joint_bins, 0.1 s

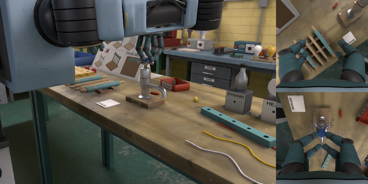R joints 95 27 -81 98 -84 101 -108, 446 -60 1037, 0 0 -100, 100 0 0, 14, tips 19 -15 131, 19 15 131, -19 8 129, -19 -8 129. L joints 95 79 -77 135 95 -79 110, 403 210 1049, 32 -25 -91, -62 -79 0, 81, tips 18 48 131, 19 -48 131, -19 -48 131, -19 48 131. Torso joints 684. Base. Camera -170 -652 1174, 65 69 -30, 73 -68 1

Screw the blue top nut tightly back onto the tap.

128 128 128 130 127 127 133 0 128 128 128 128 128 128 128 128 128 128 128 128 128 128 128 128 128 128 128 185 128 128 128 128 128 128 128 128 128 128 128 128 128 128 128 128
